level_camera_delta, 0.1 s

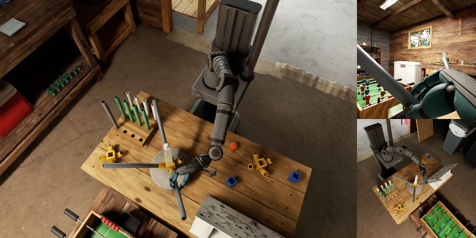R -36 971 228, -36 58 -73, -91 -39 14, 15, tips 10 27 106, 19 54 106, 3 54 108. Base. Camera 1918, -3 87 50, 100 3 0

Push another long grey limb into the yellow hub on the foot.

R500500500500500500485t504525492i499489497m501490496 B500500500
